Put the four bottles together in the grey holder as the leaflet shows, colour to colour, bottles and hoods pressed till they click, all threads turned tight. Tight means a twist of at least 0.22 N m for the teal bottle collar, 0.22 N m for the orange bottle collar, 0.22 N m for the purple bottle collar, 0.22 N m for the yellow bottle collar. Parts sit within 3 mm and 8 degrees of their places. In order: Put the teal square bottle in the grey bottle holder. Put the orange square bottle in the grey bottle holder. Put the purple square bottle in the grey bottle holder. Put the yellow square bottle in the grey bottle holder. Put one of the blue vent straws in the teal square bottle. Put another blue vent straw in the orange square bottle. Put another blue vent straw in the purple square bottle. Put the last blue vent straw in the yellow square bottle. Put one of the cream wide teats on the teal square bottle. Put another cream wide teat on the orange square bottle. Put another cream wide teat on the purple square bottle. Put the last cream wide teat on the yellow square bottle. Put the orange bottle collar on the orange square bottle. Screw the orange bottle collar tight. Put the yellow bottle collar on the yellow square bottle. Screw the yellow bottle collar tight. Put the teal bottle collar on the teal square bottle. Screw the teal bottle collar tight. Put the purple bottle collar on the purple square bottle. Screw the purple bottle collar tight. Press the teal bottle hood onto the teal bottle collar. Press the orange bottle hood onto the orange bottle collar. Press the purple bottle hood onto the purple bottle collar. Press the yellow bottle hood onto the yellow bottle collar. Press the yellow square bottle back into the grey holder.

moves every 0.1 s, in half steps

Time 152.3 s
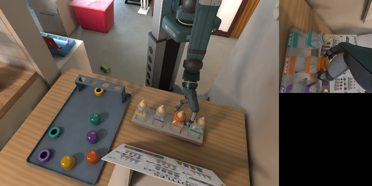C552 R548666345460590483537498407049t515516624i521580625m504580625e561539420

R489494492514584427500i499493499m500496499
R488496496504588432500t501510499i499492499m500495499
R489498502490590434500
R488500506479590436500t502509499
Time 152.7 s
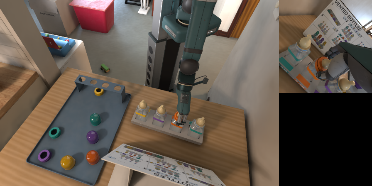C552 R548665344507600497471499404048t514516624i521579625m504578625e558539421

R490502510466586437500t502508499i499494499
R491506513456578440500t501505500i500495500m500498500
R494506513456558452500t500502500i500498500m500499500
R498504510464536468500t499499500i500501500m500501500
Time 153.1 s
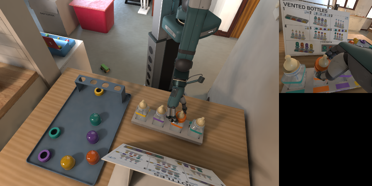C552 R547666345536583457423500436049t515515624i522579625m503578625e556542418

R500500503492506494500t499497500i500503500m500503500
R502496497522478520500t500496500i500504500m500504500
R506492492541450543500t500497500
R508494489546430556500t500498500i500501500
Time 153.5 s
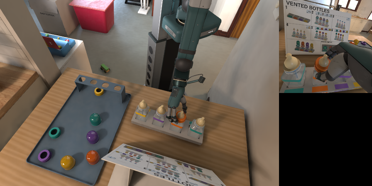C552 R547665345531590470433499426056t514512624i522583625m503582625e556540420

R508494489538418561500t501499500
R510496492527412563500
R511498498516410565500
R513500502505410567500m501500501
